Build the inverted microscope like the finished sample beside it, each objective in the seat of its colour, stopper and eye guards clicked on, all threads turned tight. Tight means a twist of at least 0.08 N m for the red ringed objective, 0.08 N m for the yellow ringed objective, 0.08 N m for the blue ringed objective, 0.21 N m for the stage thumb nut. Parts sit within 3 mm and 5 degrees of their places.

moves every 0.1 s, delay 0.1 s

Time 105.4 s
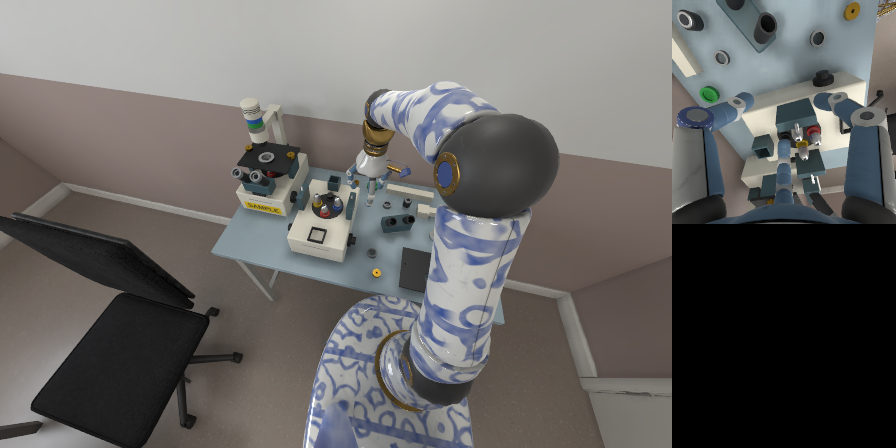C556 R529626372499600500410499456077t500453647i540523646m460523647e537535296

R552507502500514499500
R551509502500514499500
R544515501500513499500
R535522501500510499500
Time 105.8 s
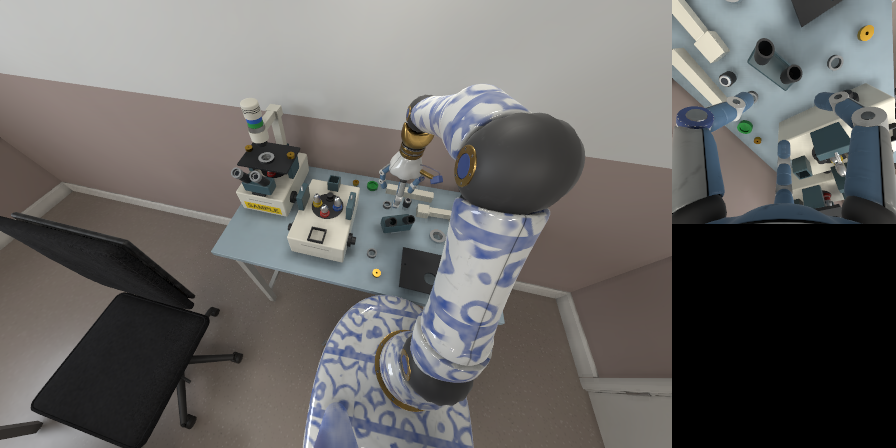C556 R549629373499600500403499474077t500453647i540524646m460523647e541536297

R523531501500506499500
R512537501500504500500
R505535501
R501530500
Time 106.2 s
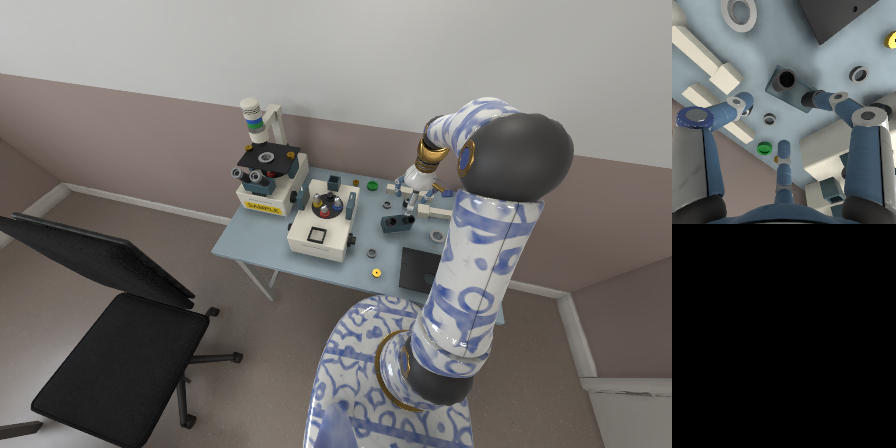C556 R560642373499600499401499485077t500453647i540524646m460523647e545540304

R500520499501500499500
R500511499
R500505500e496502502
hold
